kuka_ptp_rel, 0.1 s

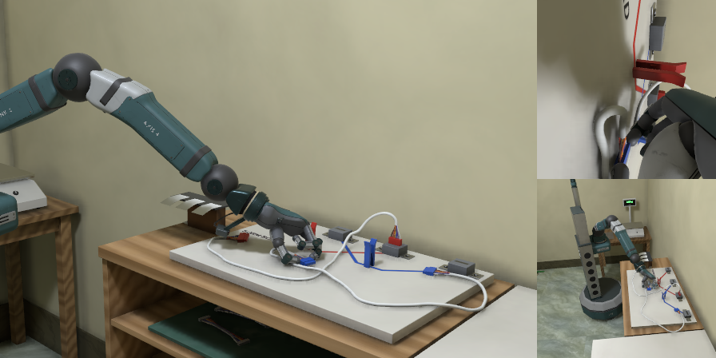R joints 78 54 76 -10 -62, 200 -767 25, -40 -64 -65, 84 -55 2, 13, tips 16 26 107, 17 65 109, 7 44 67. Torso joints 478. Base. Camera -1012 -1205 505, 89 39 -24, 40 -92 2

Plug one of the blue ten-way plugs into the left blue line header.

PTP_REL {A1 -0.14, A2 0.16, A3 -0.47, A4 0.31, A5 0.07}
GRIP(0.1)
